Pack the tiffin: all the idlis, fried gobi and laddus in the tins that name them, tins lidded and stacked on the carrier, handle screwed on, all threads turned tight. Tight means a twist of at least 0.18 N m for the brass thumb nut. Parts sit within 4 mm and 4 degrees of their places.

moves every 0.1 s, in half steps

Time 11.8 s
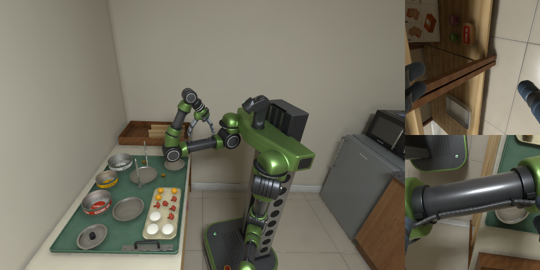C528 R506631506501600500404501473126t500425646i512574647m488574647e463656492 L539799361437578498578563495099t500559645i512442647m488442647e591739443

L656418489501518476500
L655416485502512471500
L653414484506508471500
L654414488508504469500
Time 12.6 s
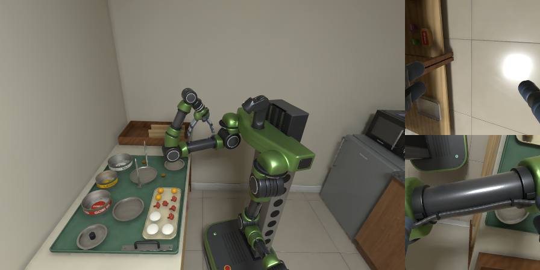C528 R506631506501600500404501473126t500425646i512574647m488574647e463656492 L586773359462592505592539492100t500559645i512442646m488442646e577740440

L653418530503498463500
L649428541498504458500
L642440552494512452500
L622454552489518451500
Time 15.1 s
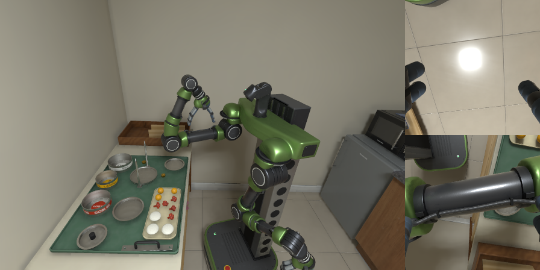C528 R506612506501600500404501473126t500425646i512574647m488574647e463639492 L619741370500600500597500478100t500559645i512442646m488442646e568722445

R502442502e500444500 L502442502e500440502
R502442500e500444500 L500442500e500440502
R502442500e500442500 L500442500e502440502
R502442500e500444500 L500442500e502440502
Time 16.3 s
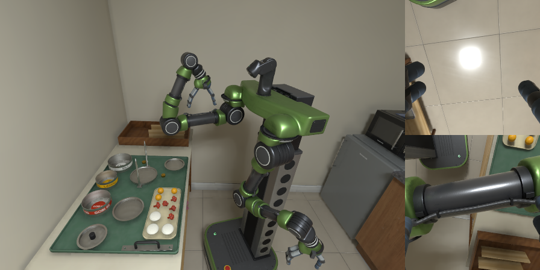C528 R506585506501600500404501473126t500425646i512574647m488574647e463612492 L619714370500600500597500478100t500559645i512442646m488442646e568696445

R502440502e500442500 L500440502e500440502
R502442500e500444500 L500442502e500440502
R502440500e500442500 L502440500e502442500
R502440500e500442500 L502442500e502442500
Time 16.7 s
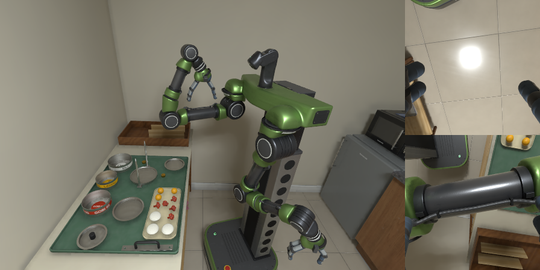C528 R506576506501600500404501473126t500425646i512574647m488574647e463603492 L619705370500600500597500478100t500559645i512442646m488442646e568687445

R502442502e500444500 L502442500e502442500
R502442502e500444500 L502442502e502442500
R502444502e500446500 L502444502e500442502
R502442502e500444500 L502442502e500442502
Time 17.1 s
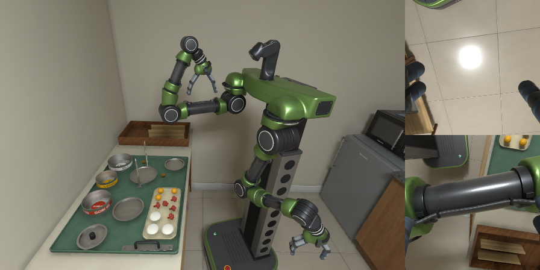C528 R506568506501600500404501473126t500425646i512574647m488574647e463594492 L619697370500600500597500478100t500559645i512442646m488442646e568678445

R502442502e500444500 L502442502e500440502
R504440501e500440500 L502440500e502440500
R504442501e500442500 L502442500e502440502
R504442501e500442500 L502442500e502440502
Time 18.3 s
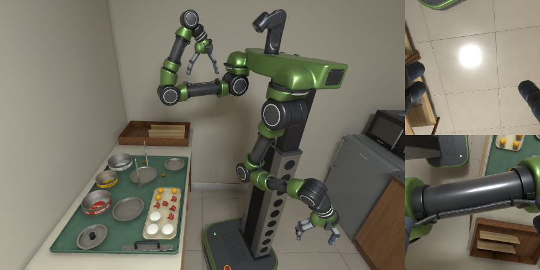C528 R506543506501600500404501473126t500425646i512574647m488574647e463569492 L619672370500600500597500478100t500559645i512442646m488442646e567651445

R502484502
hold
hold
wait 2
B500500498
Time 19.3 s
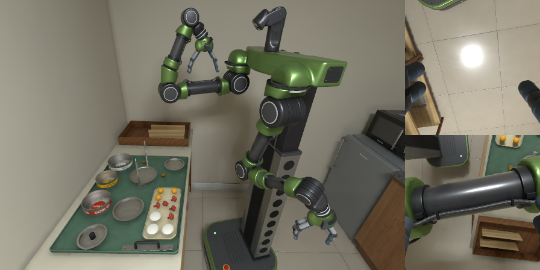C528 R506542509501600500403501477126t500425646i512574647m488574647e463567498 L614671369500600500596500474100t500559645i512442646m488442646e565649447

B507491456
B508490448
B509488441
L502498502 B509487434
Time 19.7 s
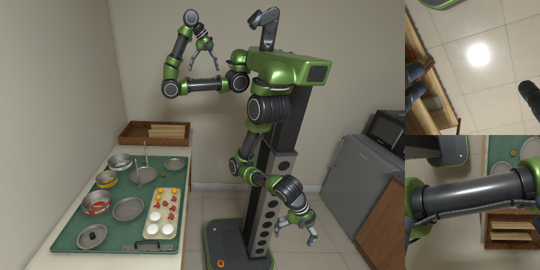C528 R507542524501600500400501491126t500425646i512574647m488574647e463567518 L594671370500600500592500460100t500559645i512442646m488442646e557649453

B510486428
B510485422
B511484418
B511483416
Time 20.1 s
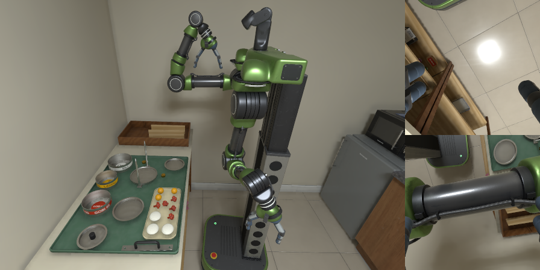C528 R514542544501600500401501513126t500425646i512574647m488574647e469567548 L565671375500600500581500441100t500559645i512442646m488442646e547649465

B512483414
B512482413
B512483413
B511483414
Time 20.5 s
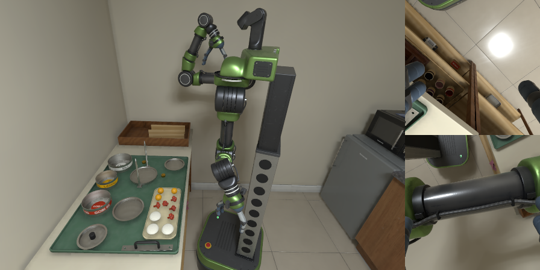C528 R526542566501600500407501537126t500425646i512574647m488574647e484567580 L535671389500600500564500423100t500559645i512442646m488442646e539649480

B511484416
B511484420
B510485424
B510486430
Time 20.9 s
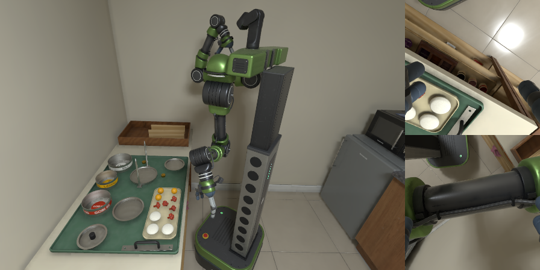C528 R543542582501600500418501557126t500425646i512574647m488574647e504567606 L510671409500600500545500411100t500559645i512442646m488442646e535649496

B509488436
B508489443
B507490450
B506492459
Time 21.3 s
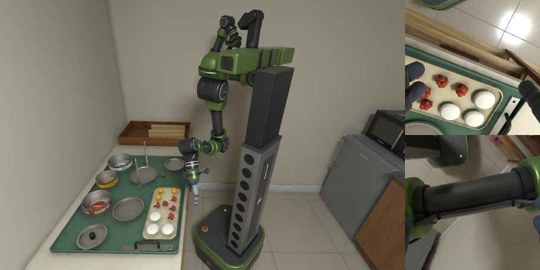C528 R556542592501600499429501570126t500425646i512574647m488574647e523567622 L495671426500600500529500404100t500559645i512442646m488442646e535649508

B505494468
B503496477
B502497487
hold
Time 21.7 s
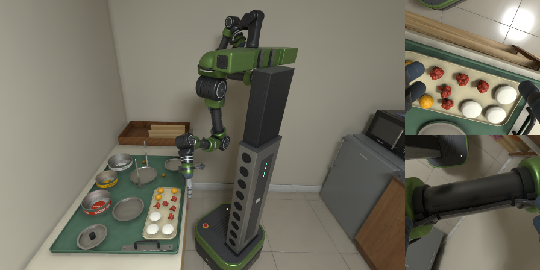C528 R563542595500600499434501575126t500425646i512574647m488574647e532567627 L490671434500600500522500402100t500559645i512442646m488442646e535649513

hold
hold
hold
hold
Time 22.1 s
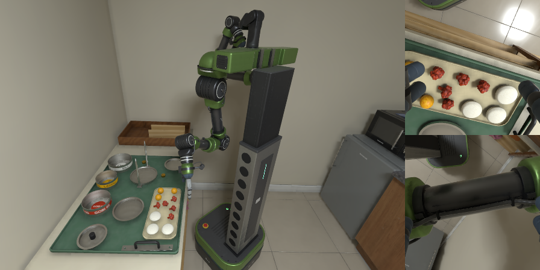C528 R563542595501600500434501575126t500425646i512574647m488574647e532567627 L490671434500600500522500403100t500559645i512442646m488442646e535649513

hold
hold
hold
hold
L483508492500510500500t500493500i500507500m500507500
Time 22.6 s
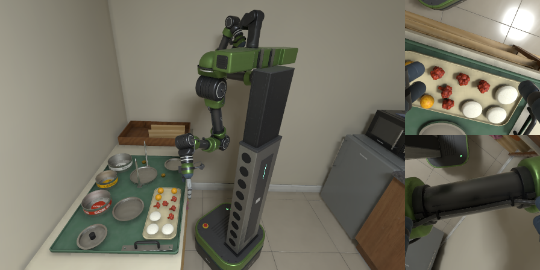C528 R563542595501600499434501575126t500425646i512574647m488574647e532567627 L490671434500600500522500403100t500559645i512442646m488442646e535649513

L462518485500524500500t500488500i500512500m500512500
L432530475500542500500t500488500i500513500m500513500
L407542468500556500500t500497500i500503500m500503500
L388550460500568500500t500487499i500510500m500510500
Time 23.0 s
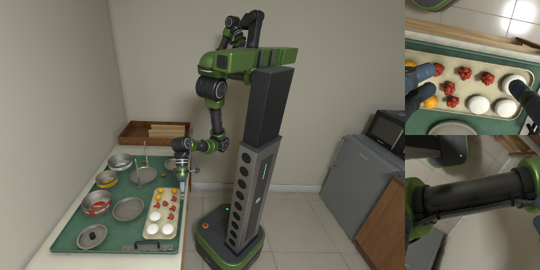C528 R563542595501600499434501575126t500425646i512574647m488574647e532567627 L482675431500600500506500400078t500548645i512453646m488453646e533650509

L375556458500574500500t500498500i500502500m500502500
L371558455500578502500t500487499i500511500m500511500
L371558457500578502500t500502500i500500501m500500501
L382564459500570502500i500499500m500499500
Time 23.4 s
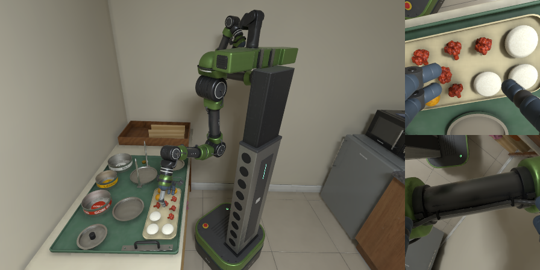C528 R563542595501600499434501575126t500425646i512574647m488574647e532567627 L463683425501600500467501405062t500539645i512460647m488460647e527653500

L397568465500558502500i500497500m500497500
L428568475500540502500
L460560485
L485540492
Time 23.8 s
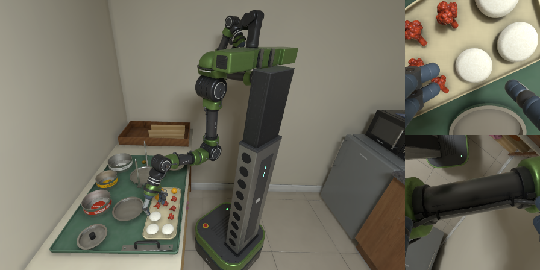C528 R562542595501600500434501575126t500425646i512574647m488574647e532567627 L450693421501600501445501417070t500544645i512457647m488457647e520654493

L496522499
hold
hold
hold
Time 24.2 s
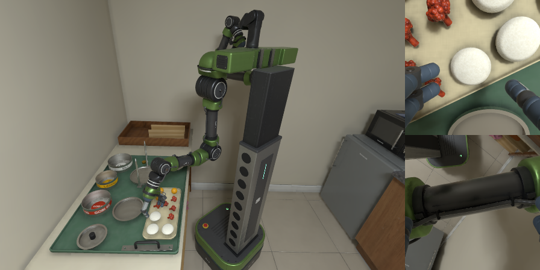C528 R563542595501600500434501575126t500425646i512574647m488574647e532567627 L449696421501600500443501418070t500544645i512457647m488457647e521654493

hold
hold
hold
L504498497
hold
hold
L504498497
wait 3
L502516502498500502500
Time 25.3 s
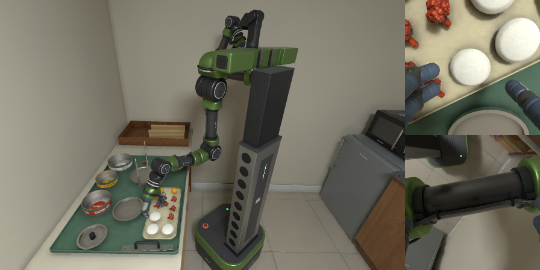C528 R563542595501600500434501575126t500425646i512574647m488574647e531567627 L449696420500600500443501418070t500544645i512457647m488457647e521654493

L503534504
L503552506
L503558504
L502556502
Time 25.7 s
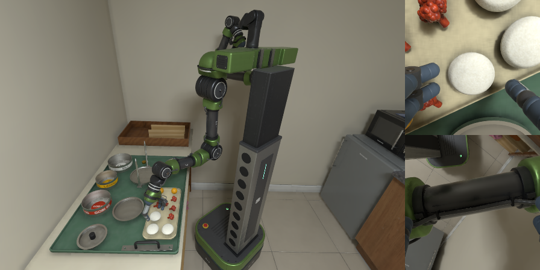C528 R563542595501600500434501575126t500425646i512574647m488574647e532567627 L449703421500600500443500418070t500544645i512457647m488457647e522654495

L502546500
L502530500
hold
hold
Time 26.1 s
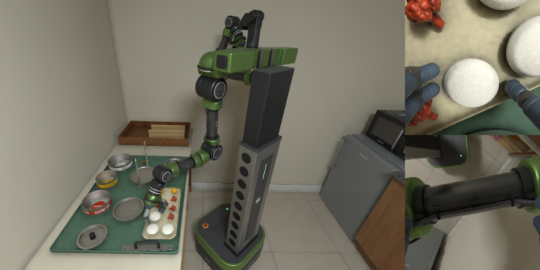C528 R563542595501600500434501575126t500425646i512574647m488574647e532567627 L449708421500600500443500418070t500544645i512457647m488457647e522654495

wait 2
Lt500495500i500504500m500504500
Li500505500m500505500
Lt500495500
Lt500495500i500505500m500505500
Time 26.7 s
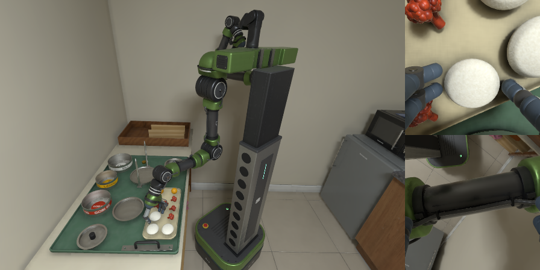C528 R563542595501600500434501575126t500425646i512574647m488574647e532567627 L449708421500600500443500418062t500540645i512461647m488461647e522654495

Lt500495500i500505500m500505500
Lt500495500i500505500m500505500
Lt500495500i500505500m500505500
Lt500501500i500505500m500501500
Lt500498500i500502500m500502500
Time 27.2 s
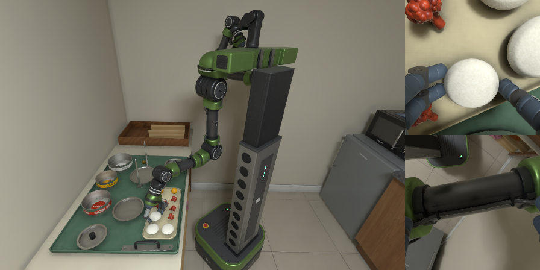C528 R563542595501600500434501575126t500425646i512574647m488574647e532567627 L449708421500600500443500418054t500536645i512466647m488465647e522654495

Lt500496499i500502499m500503499
L502496500
L502482500t500495499
L500462500t500496500i500503500m500503500
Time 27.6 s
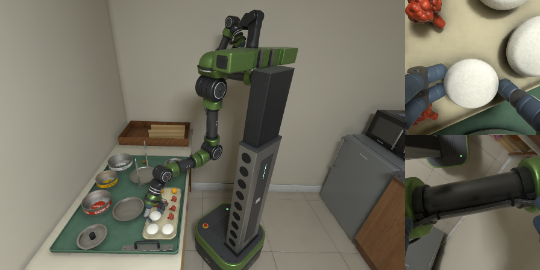C528 R563542595501600500434501575126t500425646i512574647m488574647e531567627 L449707421500600500443499418053t500535645i512465646m488465646e522654495

L496444503
L489434506
L470434518502504500500
L447440529502508498500
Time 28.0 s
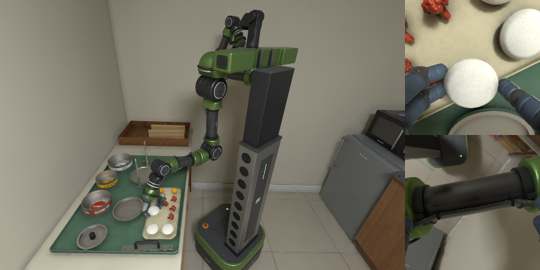C528 R563542595501600500434501575126t500425646i512574647m488574647e531567627 L447698422500600500443500418052t500535645i512466647m488465647e522654494

L420452547502512498500
L395462560502516498500
L380470570504518497500
L373472575504518497500
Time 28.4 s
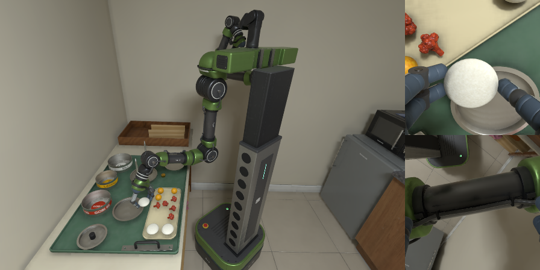C528 R563542595501600500434501575126t500425646i512574647m488574647e532567627 L431692431501600501436501423052t500535645i512466647m488465647e516654489

L371474578504518497500
L369474578504518497500
L369474578504518497500
L371474578504518497500
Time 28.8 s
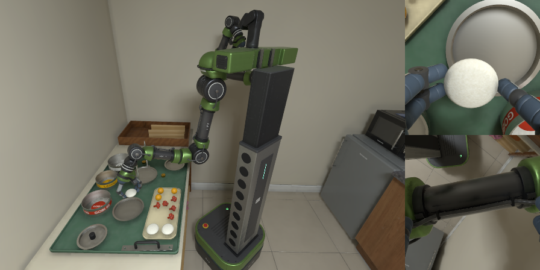C528 R563542595501600500434501575126t500425646i512574647m488574647e532567627 L412689443504600502430504429052t500535645i512466647m488465647e503653484

L371474580504518497500
L374474583504518497500
L381476594504518497500
L391478605504520497500
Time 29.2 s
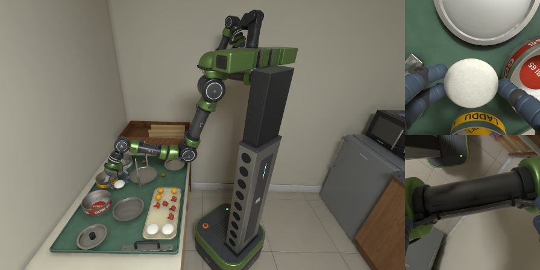C528 R562542595501600500434501575126t500425646i512574647m488574647e532567627 L393686456506600503423506436052t500535645i512466647m488465647e487649483

L407484619504520497500
L424490629504520497500
L442494639504520497500
L455498645504518499500
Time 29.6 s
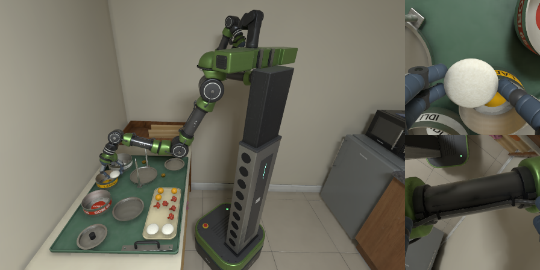C528 R562542595501600500434501575126t500425646i512574647m488574647e532567627 L380685475508600504417509445052t500535645i512466647m488465647e476645487

L461500648504518499500
L465504650504518497500
L466502652504518497500
L468504652504518497500
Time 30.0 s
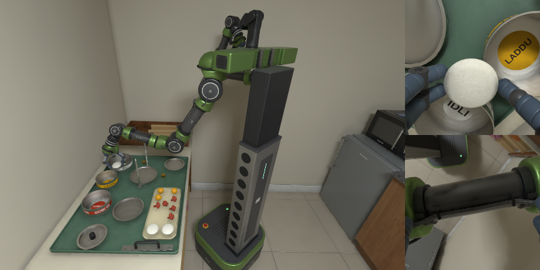C528 R563542595501600500434501575126t500425646i512574647m488574647e532567627 L375685498510599504412511453052t500535645i512466647m488465647e471642494

L468502652502518498500
L467502650504518497500
L471502645504518497500
L472502637504516497500
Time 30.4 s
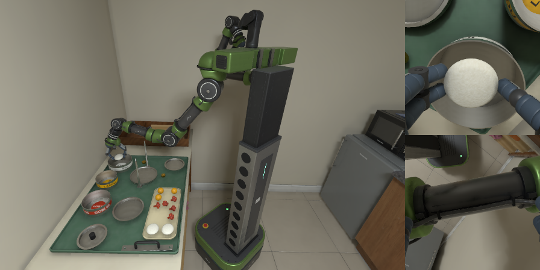C528 R562542595501600500434501575126t500425646i512574647m488574647e531567627 L370686520512599504409513461052t500535645i512466647m488465647e464637502

L479502612502514500500
L485500585502510500500
L493498551
L497496527502504500500
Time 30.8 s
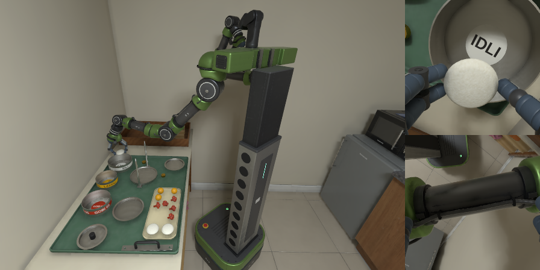C528 R562542595501600500434501575126t500425646i512574647m488574647e531567627 L367687533513599504407514466052t500535645i512466647m488465647e459631509

L501498510
hold
hold
hold
L500504498511498505500
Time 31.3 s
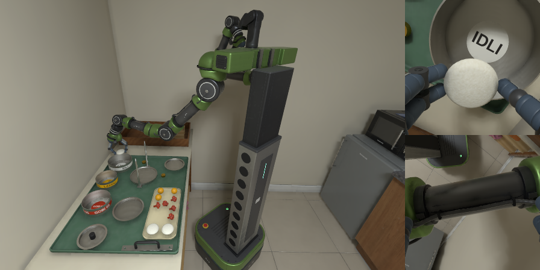C528 R563542595501600500434501575126t500425646i512574647m488574647e531567627 L367687534513599505407514467052t500535645i512466647m488465647e458631509

L499514494521496509500
L497528490536494513500
L497538490543492517500
L497556492536494513500
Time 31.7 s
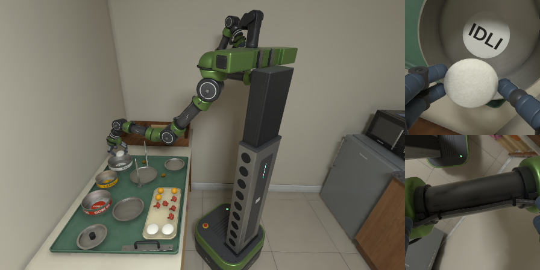C528 R563542595501600500434501575126t500425646i512574647m488574647e531567627 L366691533507597522407514467052t500535645i512466647m488465647e461634505

L499568496523496509500
L502572498
L502566500
L502554500
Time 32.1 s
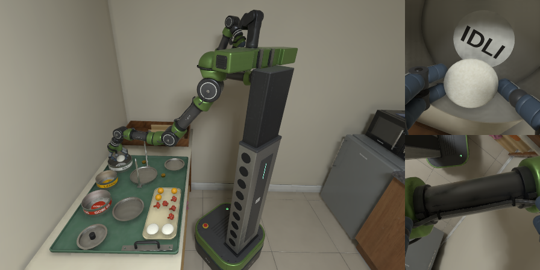C528 R562542595501600500434501575126t500425646i512574647m488574647e531567627 L365702533504596529407514467052t500535645i512466647m488465647e463636503

L504542499
hold
L504512499
hold
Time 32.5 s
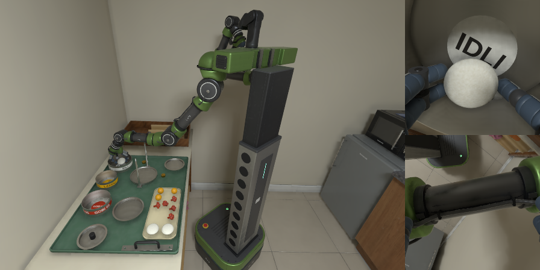C528 R563542595501600500434501575126t500425646i512574647m488574647e531567627 L365706533504596529407514467052t500535645i512466647m488465647e463636503

hold
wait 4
L504494499
hold
hold
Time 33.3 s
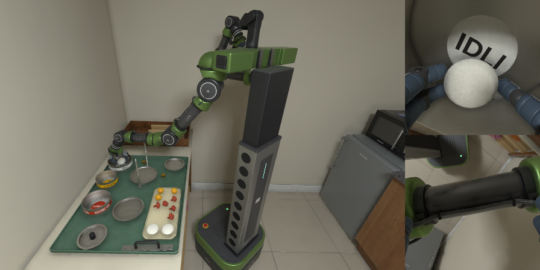C528 R563542595501600500434501575126t500425646i512574647m488574647e531567627 L365706533504596529407514467052t500535645i512466647m488465647e463636503

hold
L502498500
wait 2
Lt500498500i500501500m500501500
Lt500499500i500501500m500501500
Lt500502500i500498500m500498500
L504492499t500503500i500497500m500497500
L504474499
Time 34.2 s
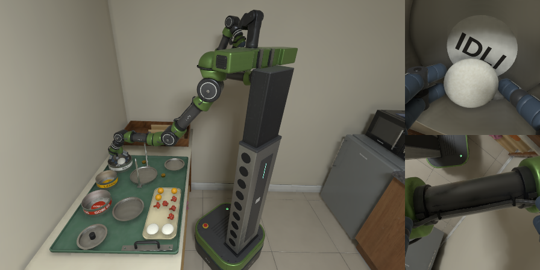C528 R563542595501600500434501575126t500425646i512574647m488574647e531567627 L365706533504596529407514467055t500536646i512464647m488464647e463636503

L504452499t500502500
L505426495
L508410487500498500500
L518418455498494500500
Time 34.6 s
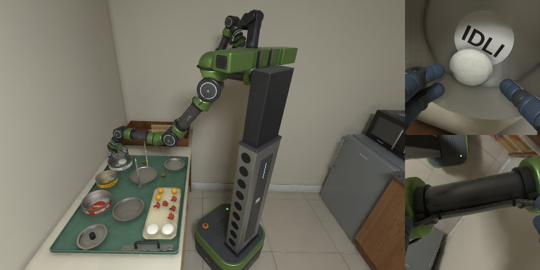C528 R562542595501600500434501575126t500425646i512574647m488574647e531567627 L365698533504596529407514467058t500538646i512463647m488462647e464637502

L530436421496490499500
L542460390494484499500
L547478371492482497500
L552490360492480497500
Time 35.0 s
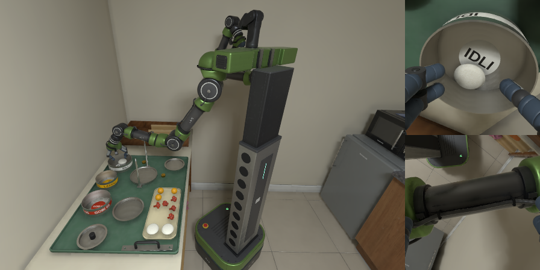C528 R563542595501600500434501575126t500425646i512574647m488574647e531567627 L370690519502596527409513460059t500538646i512463647m488462647e470641497

L553494356492480497500
L553496356492480497500
L553496356492480497500
L553498356492480497500
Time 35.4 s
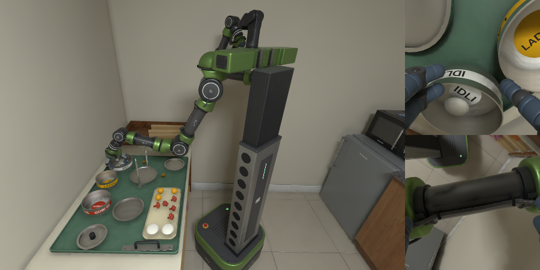C528 R563542595501600500434501575126t500425646i512574647m488574647e531567627 L377690498501597523414512450059t500538646i512463647m488462647e478646491

L553498354492480497500
L555498355492480497500
L557498355492480497500
L562496359490480497500
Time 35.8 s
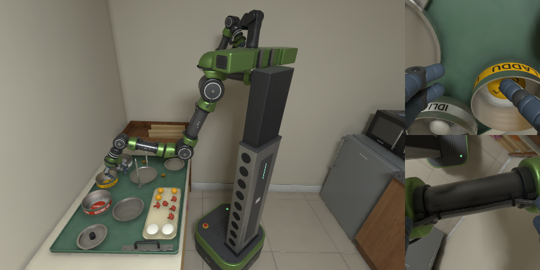C528 R563542595501600500434501575126t500425646i512574647m488574647e531567627 L385690476500598519420511441059t500538646i512463647m488462647e484648485

L570498362490480497500
L579498368490478499500
L590498375492478499500
L602498384492478499500
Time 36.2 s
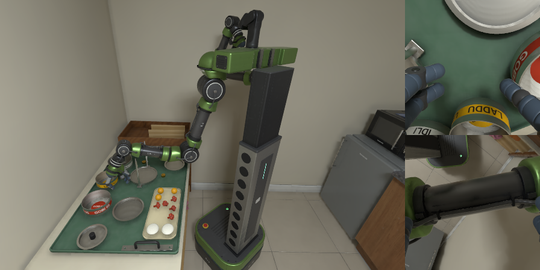C528 R562542595501600500434501575126t500425646i512574647m488574647e532567627 L396690455499599514427509432059t500538645i512463647m488462647e491650482

L608496389492480497500
L613496394492480497500
L615498396490480497500
L618498398492480497500
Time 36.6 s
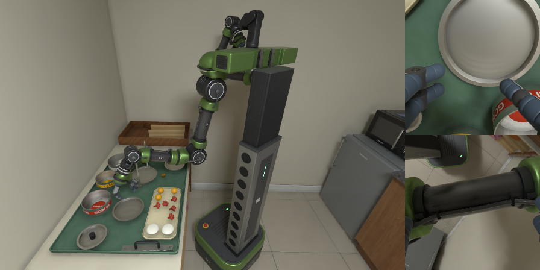C528 R563542595501600500434501575126t500425646i512574647m488574647e532567627 L412689438498599510435507424059t500538646i512463647m488462647e500652482

L618498398490480497500
L618498398492480497500
L618498398492480497500
L618498398492480497500
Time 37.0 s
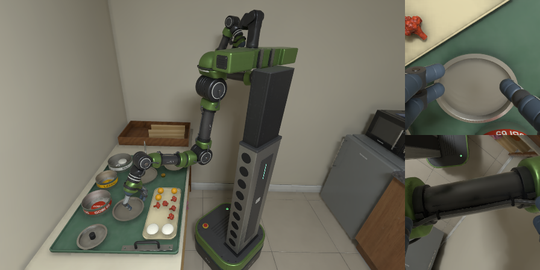C528 R563542595501600500434501575126t500425646i512574647m488574647e531567627 L429689423498600506443504418059t500538646i512463647m488462647e508653483

L616500398492480497500
L610510405492482497500
L598522414492484497500
L570534438494488499500
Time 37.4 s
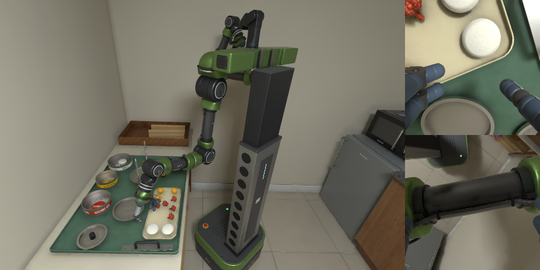C528 R563542595501600500434501575126t500425646i512574647m488574647e532567627 L445690408499600502451501413059t500538645i512463647m488462647e511654484

L544540464
L522534485
hold
hold
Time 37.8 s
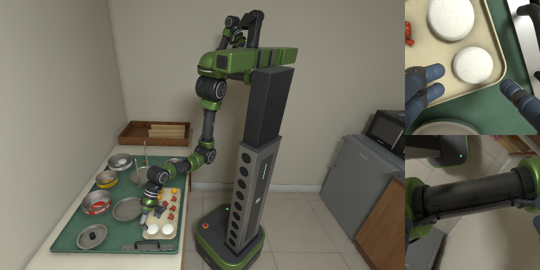C528 R563542595501600500434501575126t500425646i512574647m488574647e532567627 L450696403499600500454500411059t500538645i512463647m488462647e513654484

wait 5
L502500498
hold
hold
hold
hold
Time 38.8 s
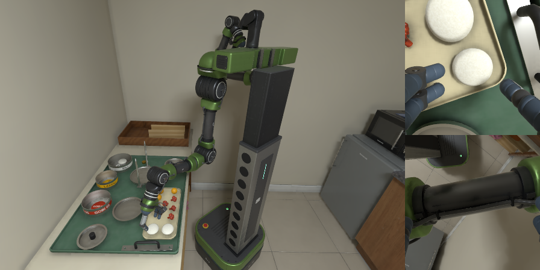C528 R563542595501600500434501575126t500425646i512574647m488574647e532567627 L450696403499600500454500411059t500538645i512463647m488462647e513654484

L500516500500500498500t500506500i500494500m500495500
L500532500500502498500
L500546500
L500550500
